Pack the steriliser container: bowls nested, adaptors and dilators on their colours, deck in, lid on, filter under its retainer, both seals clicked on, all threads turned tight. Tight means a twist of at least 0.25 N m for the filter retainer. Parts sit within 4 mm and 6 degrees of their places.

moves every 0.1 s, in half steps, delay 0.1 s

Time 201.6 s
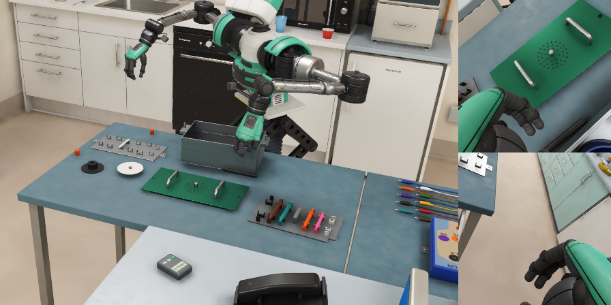C527 R415697807500600500426500433025t515527625i524567626m506566625r490540566l479539560e482645893 L527699649500591540545464581023t515472625i524433625m507434626r490460566l478461560e619652678

L522492503487514530500e555516561
L522492503487512530500
L521492505487512530500
L523494506487514530500
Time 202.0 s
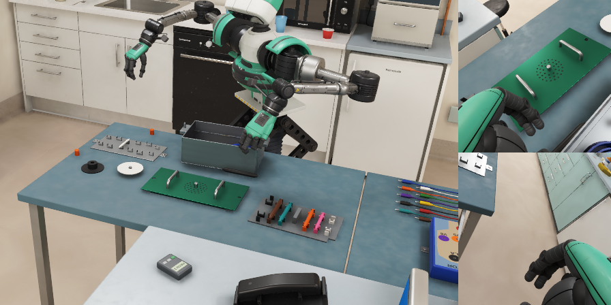C527 R415697807500600500426500433025t515527625i524567626m506566625r490540566l479539560e482645893 L531698649483593532559484579023t515472625i524433625m507434626r490460566l478461560e630656692

L522494503487514530500
L522494503488514528500
L522494503488514528500
L522496503487514530500e515554561
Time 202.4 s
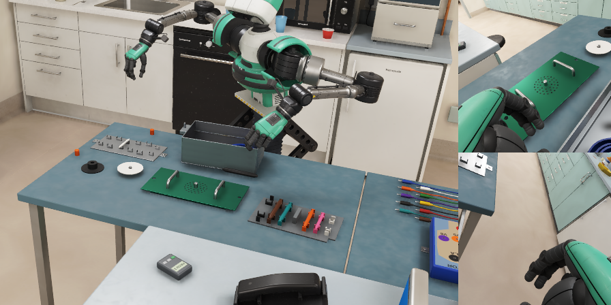C527 R415697807500600500426500433025t515527625i524567626m506566625r490540566l479539560e482645893 L535696650466591525568505573023t515472625i524433625m507434626r490460566l478461560e636662705

L522506503487514530500e507558558
L517534505490514525500e505530543
L512564502493510519500e508494528
L506578501494504511500e507472507
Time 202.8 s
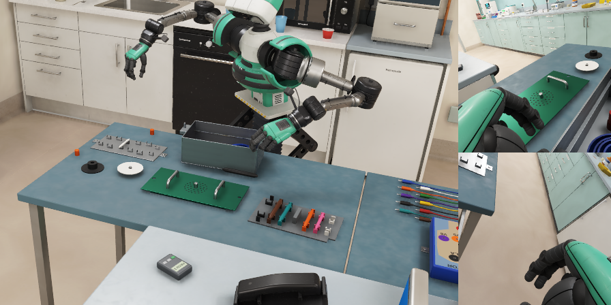C527 R415697807500600500426500433025t515527625i524567626m506566625r490540566l479539560e482645893 L538702651452585522572524566023t515472625i524433625m507434626r490460566l478461560e637668715

L504578499e503474492
L500562500e499478482
L500544500e498484484
L502524500e499492492
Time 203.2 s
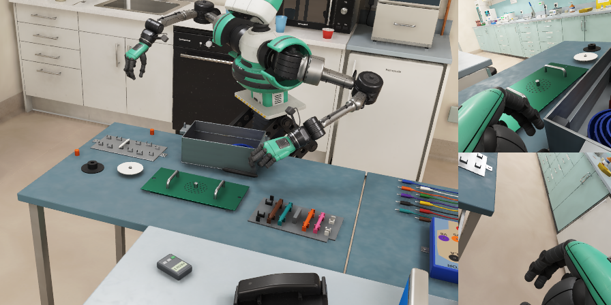C527 R415697807500600500426500433025t515527625i524567626m506566625r490540566l479539560e482645893 L539716650450584521571526565023t515472625i524433625m507434626r490460566l478461560e638664712

Le499496496
hold
hold
L496514499500502500500e498498490
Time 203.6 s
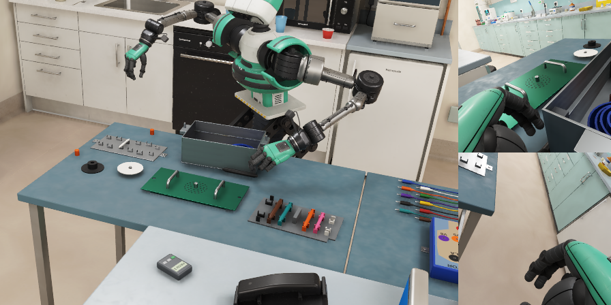C527 R415697807500600500426500433025t515527625i524567626m506566625r490540566l479539560e482645893 L539717650450584521571526565023t515472625i524433625m507434626r490460566l478461560e638663712

L494528497e495498481
L494528497e496504487
L498520498500500502500e497506493
L498512498e498508498
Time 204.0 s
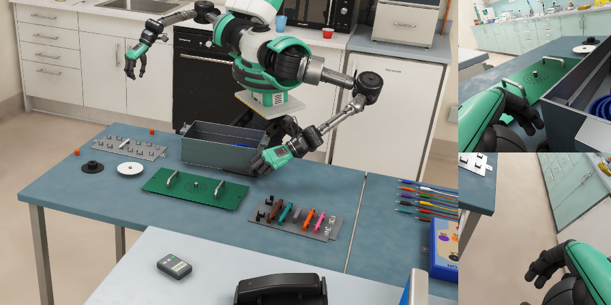C527 R415697807500600500426500433025t515527625i524567626m506566625r490540566l479539560e482645893 L538723650450584522572526565023t515472625i524433625m507434626r490460566l478461560e637664709

L499506496
L499506494
L497502491
L495500491
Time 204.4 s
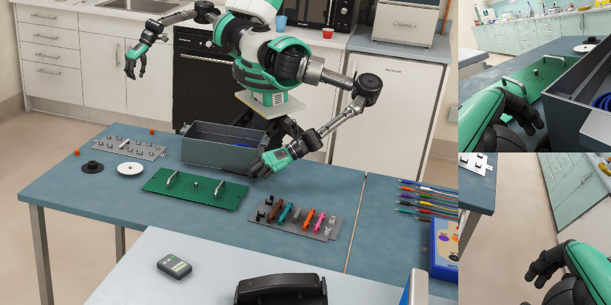C527 R415697807500600500426500433025t515527625i524567626m506566625r490540566l479539560e482645893 L538723649450584522572526565023t516472625i524433625m507434626r490460566l478461560e636665708

L495500491
L493500491t498501500
L493500491
L493500491
